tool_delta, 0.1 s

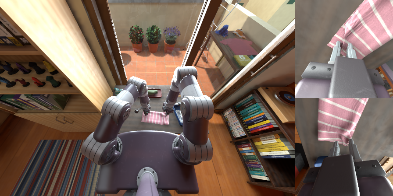R 170 824 369, 0 100 0, -35 0 94, 30. L -17 880 387, 2 100 -3, 39 -4 -92, 21. Base. Head 0 57. Camera 895, 0 84 54, 100 0 0

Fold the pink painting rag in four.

R500500500 L500499501500500500497 B500500500 E499500
